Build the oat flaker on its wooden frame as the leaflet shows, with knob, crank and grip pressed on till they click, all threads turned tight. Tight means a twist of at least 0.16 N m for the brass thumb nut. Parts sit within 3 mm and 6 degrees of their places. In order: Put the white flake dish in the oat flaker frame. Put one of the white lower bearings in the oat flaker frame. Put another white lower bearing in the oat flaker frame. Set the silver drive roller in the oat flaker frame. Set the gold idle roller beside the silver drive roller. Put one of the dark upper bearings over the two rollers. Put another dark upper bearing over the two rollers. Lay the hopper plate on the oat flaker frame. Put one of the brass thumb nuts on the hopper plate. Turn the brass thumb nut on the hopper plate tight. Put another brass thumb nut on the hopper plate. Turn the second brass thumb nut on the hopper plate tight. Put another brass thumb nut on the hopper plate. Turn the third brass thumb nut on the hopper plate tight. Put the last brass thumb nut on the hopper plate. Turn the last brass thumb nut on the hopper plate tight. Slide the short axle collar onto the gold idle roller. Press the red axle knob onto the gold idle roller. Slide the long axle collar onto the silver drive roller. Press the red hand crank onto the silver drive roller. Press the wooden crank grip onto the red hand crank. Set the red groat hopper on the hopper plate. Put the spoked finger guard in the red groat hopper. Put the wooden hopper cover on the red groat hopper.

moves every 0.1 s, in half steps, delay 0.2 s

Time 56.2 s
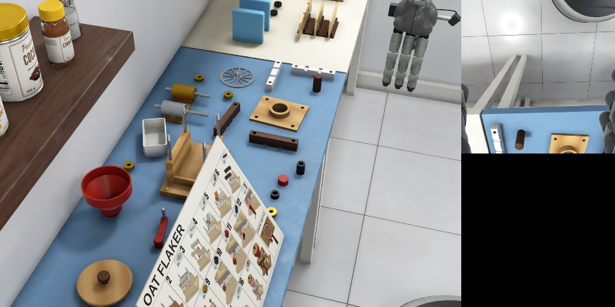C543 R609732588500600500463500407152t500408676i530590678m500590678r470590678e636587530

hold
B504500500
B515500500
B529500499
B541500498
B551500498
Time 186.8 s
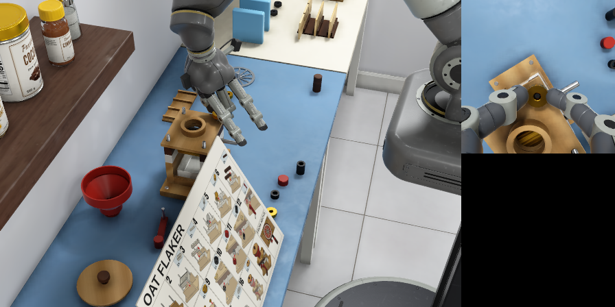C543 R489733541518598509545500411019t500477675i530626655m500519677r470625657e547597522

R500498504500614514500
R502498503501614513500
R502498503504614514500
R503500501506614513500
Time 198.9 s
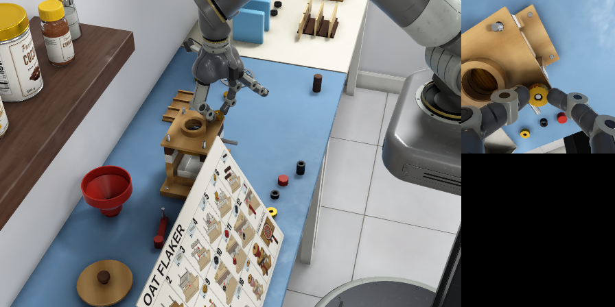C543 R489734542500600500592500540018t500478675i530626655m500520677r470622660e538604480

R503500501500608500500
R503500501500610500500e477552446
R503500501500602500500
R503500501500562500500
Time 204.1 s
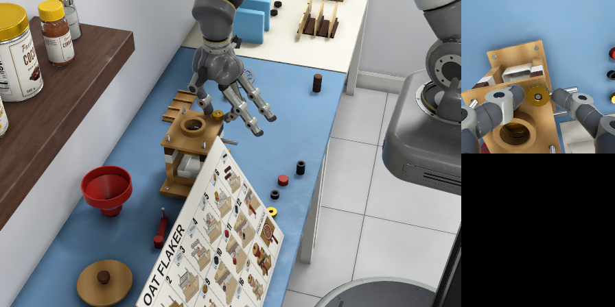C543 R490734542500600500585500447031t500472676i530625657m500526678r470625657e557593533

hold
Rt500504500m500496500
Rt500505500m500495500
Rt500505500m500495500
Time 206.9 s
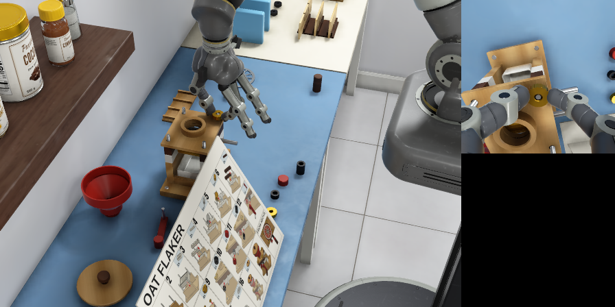C543 R490734542500600500585500447019t500478675i530617664m500520677r470613666e557593533

Rr500508494
Rr500505496
hold
hold
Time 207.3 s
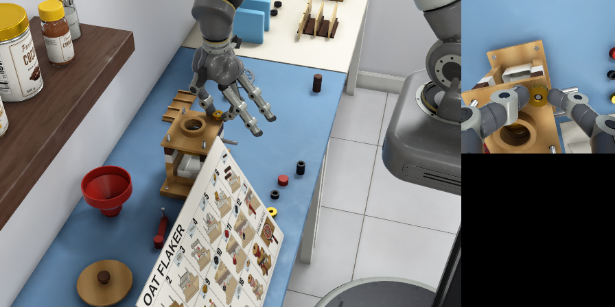C543 R490734542500600500585500447019t500478675i530626656m500520677r470626656e557593533

R502496499500546500500
R502496499500594500500
R499496498500610500500
R500496500500610500500
R500496500500610500500
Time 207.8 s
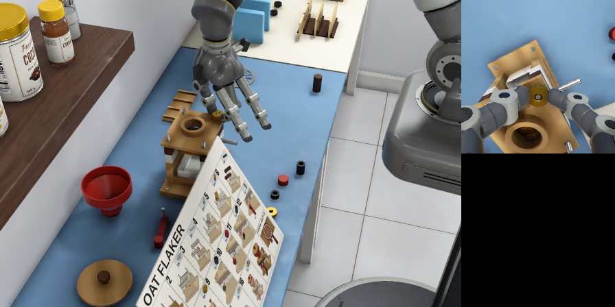C543 R490734542500600500552500415018t500478675i530626656m500520677r470626655e555592528

R500496500500608500500
R500496500500608500500e487496461
R498496501500608500500
R498496501499610503500
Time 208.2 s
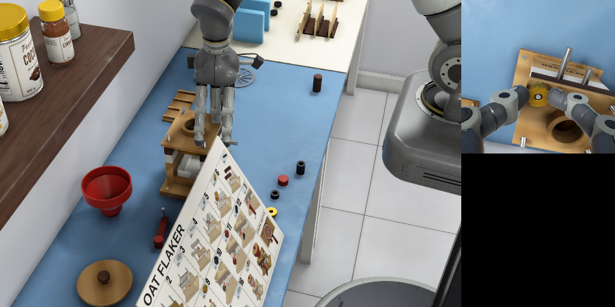C543 R490734542500600499471500404018t500478675i530626656m500520677r470626655e553591521

R500496500499610503500
R499496503500608500500
R499498503501608497500
R499496503501608497500
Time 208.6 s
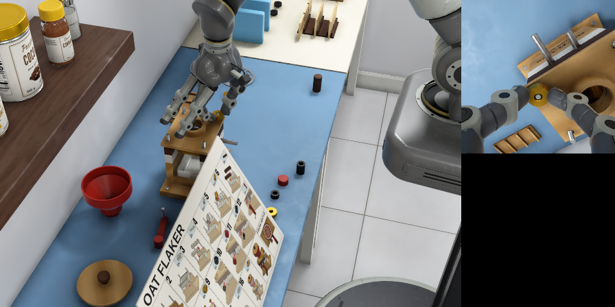C543 R490734542499600499409498458018t500478675i530626656m500520678r470626655e550591513

R499496503502608499500
R499498503500610500500e484508456
R500498504500610500500
R502498503500608500500
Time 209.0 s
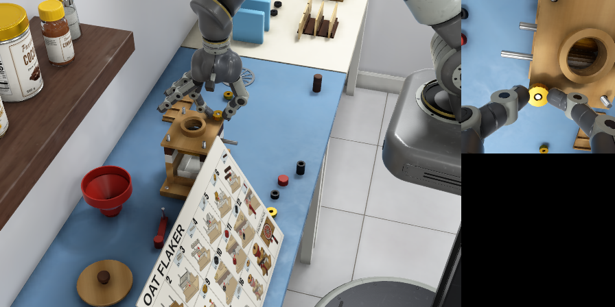C543 R489734541500600500408500540018t500478675i530626656m500520677r470626655e546593505

R502498503500608500500
R502498503502608499500
R502498503502610499500
R502498503500610500500
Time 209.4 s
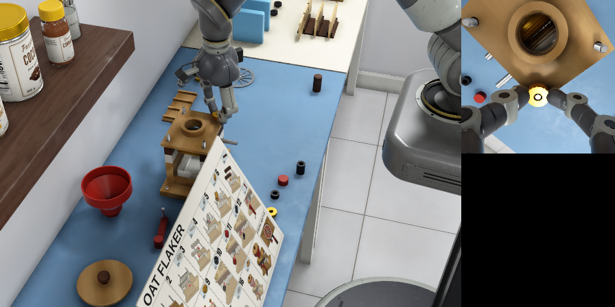C543 R489734542500600500469500595018t500478675i530626656m500520677r470626655e543596496

R504498502500608500500
R504498502500608500500
R504498502500610500500e480530446
R504498502500608500500
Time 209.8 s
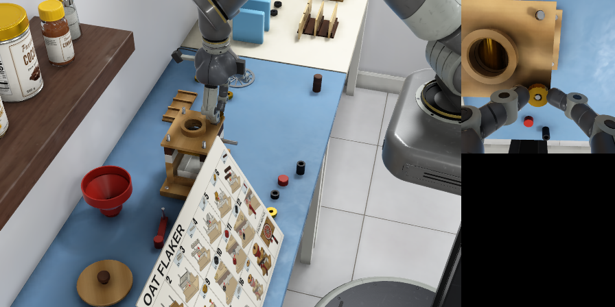C543 R489734542499600500559500581018t500478675i530626656m500520677r470626655e539600486

R504498502500608500500
R503498501499610498500
R503498501499610498500
R503498501502608499500
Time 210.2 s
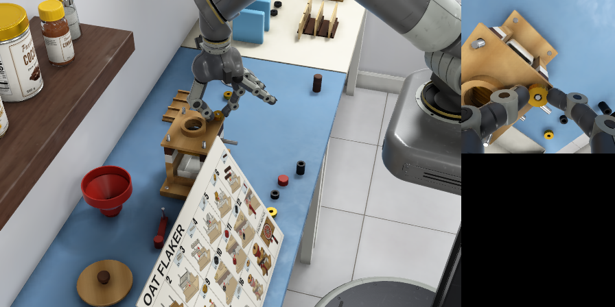C543 R489734542499600500598501520018t500478675i530626656m500520677r470626655e535608475

R503498501502600499500
R503498501500562500500
hold
R501498502500502500500
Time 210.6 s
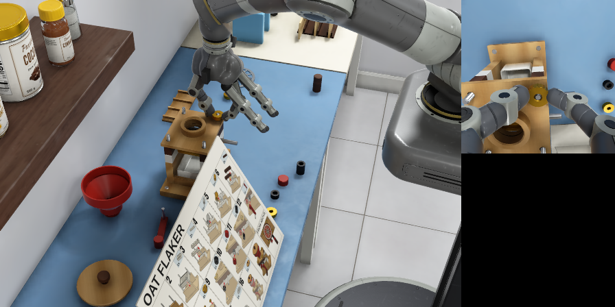C543 R489734542500600500583500444018t500478675i530626656m500520677r470626655e531617466

hold
hold
Rt500518493m500472488
Rt500506498m500490497
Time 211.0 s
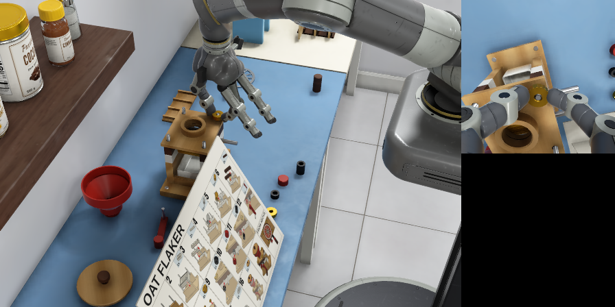C543 R489734542500600500582500443018t500478675i530626656m500520677r470626655e531618466

R501496502t500499500m500501500
Rt500498500m500502500
Rt500497500m500502500
R502500499t500497499m500502499
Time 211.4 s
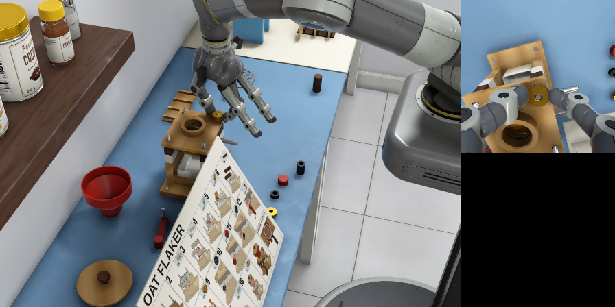C543 R490734542500600500582500443023t500476676i530626656m500523678r470626655e531617466

Rt500497500
Rm500502500
R500498500500492500500i500499501r500499501
R500496500500454500500t500499500
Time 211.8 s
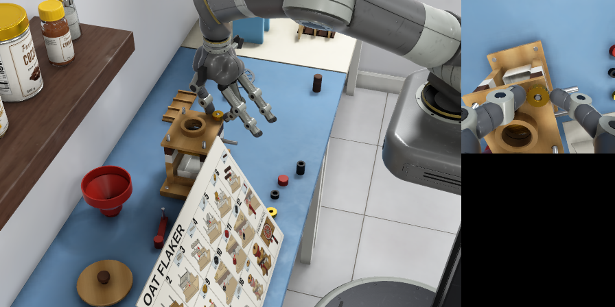C543 R490734542500600500582500443028t500473675i530626656m500524678r470626655e531617466

R500494500500412500500t500499500m500501500
R501494502500394500500r500499501
R501498502499390498500
R500500500499390498500
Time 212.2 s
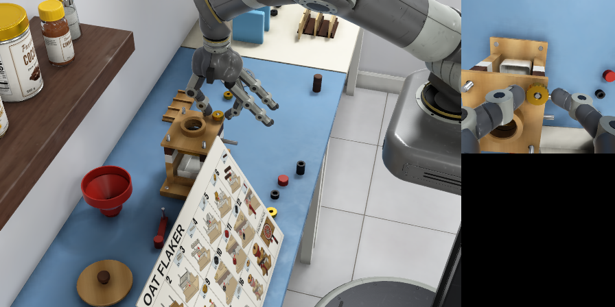C543 R490733542500600500600500496030t500473675i530625656m500525678r470626656e535609472

R500498500500392500500t500499500
R501498502500392500500
R501498502500392500500
R498500501498390501500
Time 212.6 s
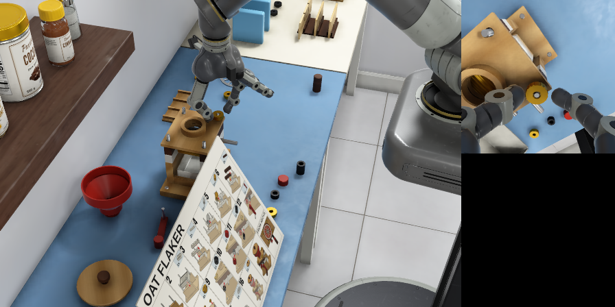C543 R490733542500600500569500572031t500472676i530625656m500526678r470625657e539601484

R500500500498392501500
R500498500500392500500e518482539
R500498500500392500500
R499500498500392500500
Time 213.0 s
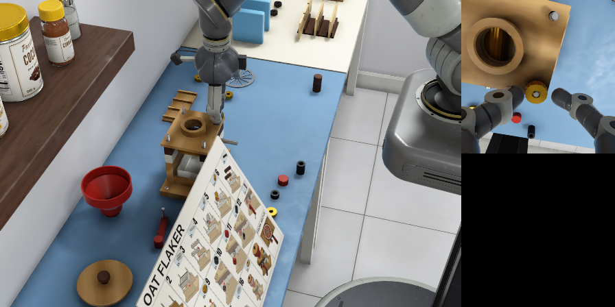C543 R490733542500600500492500600031t500472676i530625657m500526678r470625657e543596494

R500500500500392500500
R502500499500392500500
R500498500500392500500
R500500500499392498500
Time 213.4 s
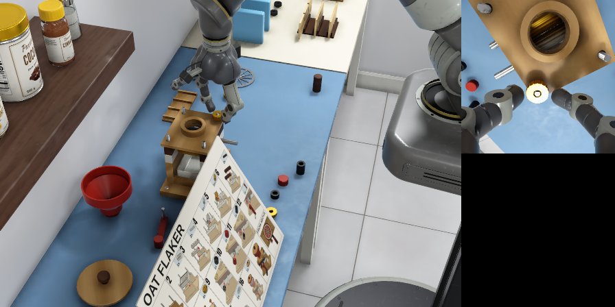C543 R490733542500600500420499560031t500472676i530625657m500526678r470625657e547593503

R500500500500392500500
R500500500499392503500
R501498502499392503500e514494534
R501500502500392500500
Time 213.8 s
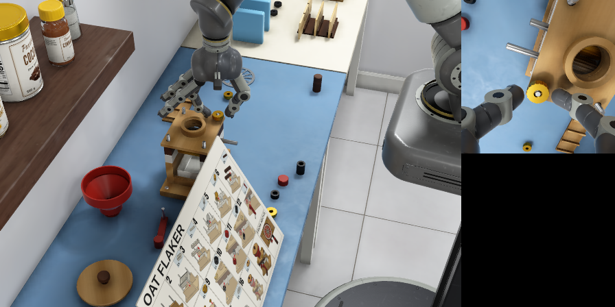C543 R489733542499600500402499481031t500472676i530625657m500526678r470625657e550591512

R499500498502390499500
R500500500502390499500
R500500500502392499500
R500500500499392498500
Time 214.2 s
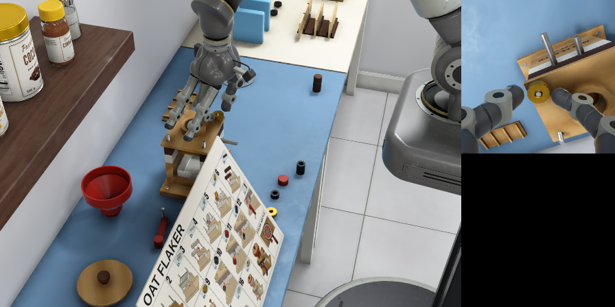C543 R490733542499600500449500414031t500472676i530625657m500526678r470625657e553591519

R500500500499392498500
R500500500500392500500
R502500499500392500500e512504526
R502504499500392500500
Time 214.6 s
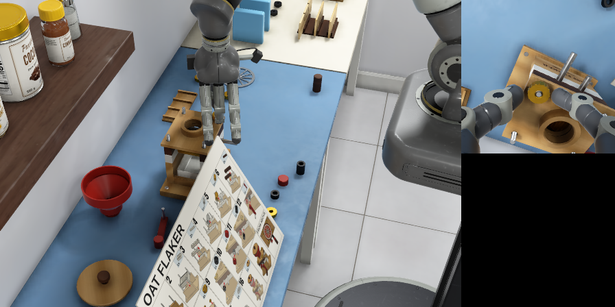C543 R489733542500600500531500405031t500472676i530625657m500526678r470625657e555591527

R500508500500398500500
R499504503500438500500
R500500500498480501500
R501500497
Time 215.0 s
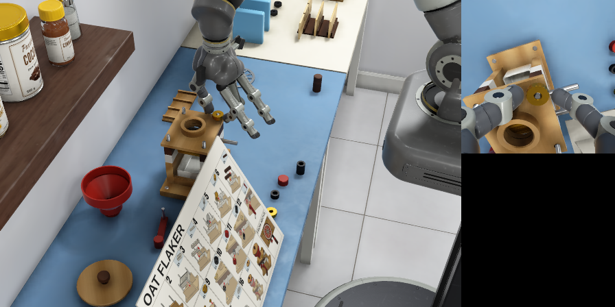C543 R490734542500600500584500446031t500472676i530625657m500526678r470625657e557593532

R502502499500502500500
Rt500503500m500496500
Rt500504500m500495500
Rt500504500
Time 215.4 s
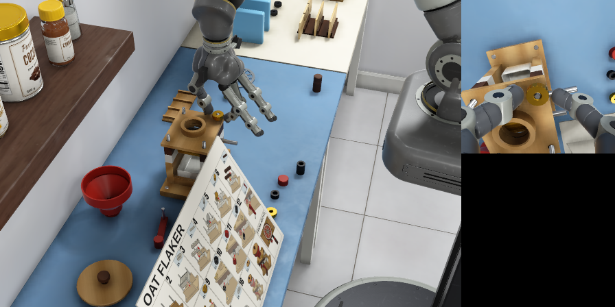C543 R490734542500600500585500447030t500472676i530625657m500525678r470625657e557593533

Rt500504500m500495500
Rt500499500m500495500
Rt500504499i500499501m500493498r500499501
Rt500513495i500493506m500480491r500496503
Rt500522491m500468484r500492506
Rt500524490i500492506m500466482r500492506
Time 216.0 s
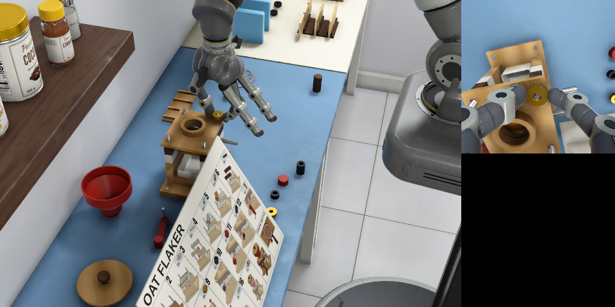C543 R490734542500600500585500447022t500475676i530624657m500520678r470625657e557593533

R498498501i500492506m500465482r500492506
Ri500492506r500492506
Ri500492505r500492505
Ri500492505r500492505
